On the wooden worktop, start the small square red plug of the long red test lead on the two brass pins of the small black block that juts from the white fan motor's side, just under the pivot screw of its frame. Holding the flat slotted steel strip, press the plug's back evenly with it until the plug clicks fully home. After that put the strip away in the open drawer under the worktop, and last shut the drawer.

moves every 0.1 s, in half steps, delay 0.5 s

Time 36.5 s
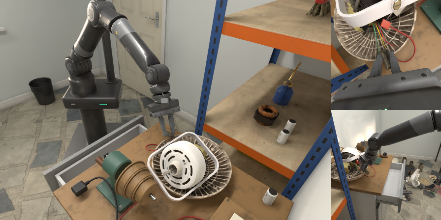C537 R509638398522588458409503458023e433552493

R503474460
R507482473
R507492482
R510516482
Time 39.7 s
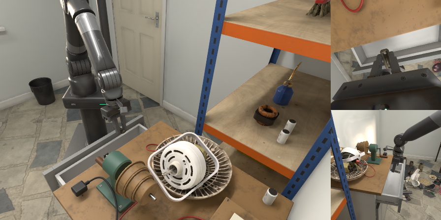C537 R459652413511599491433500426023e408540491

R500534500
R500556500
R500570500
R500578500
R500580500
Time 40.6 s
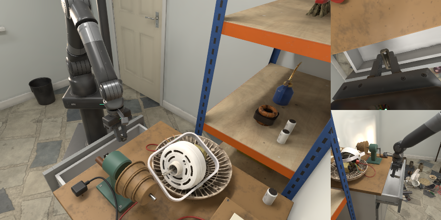C537 R459665413510599491433500426023e412545484

R500542500
R500532500
R500518500
hold
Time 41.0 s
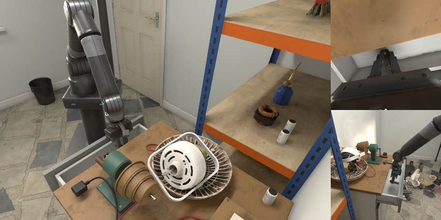C537 R459680413510599491433500426023e415550478

hold
hold
hold
hold
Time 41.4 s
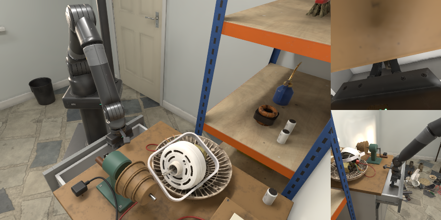C537 R459687413510599491433500426023e417554475

R500502500
R500504500
R500506500e510504501
R500504500
R500504500
R500504500
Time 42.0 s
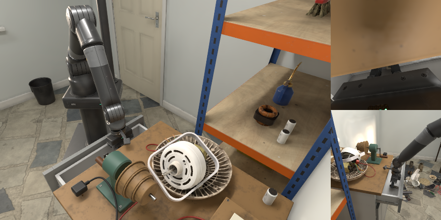C537 R459688413510599491433500426023e417554475

R500506500
R500506500
R500498500
hold
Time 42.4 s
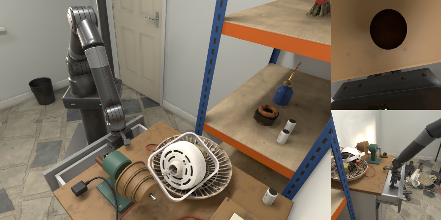C537 R459689413510599491433500426023e418554475

R500498500
hold
hold
hold
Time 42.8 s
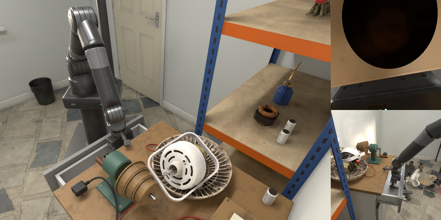C537 R459689413510599491433500426023e419555475

R500500500500500500511
hold
hold
hold
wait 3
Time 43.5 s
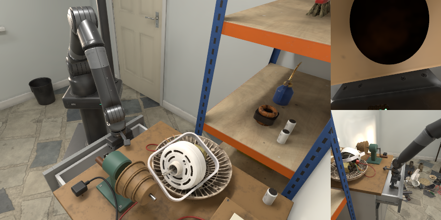C537 R459689413510599491433500426023e419555475

hold
R499478501
R499456501
R499424501
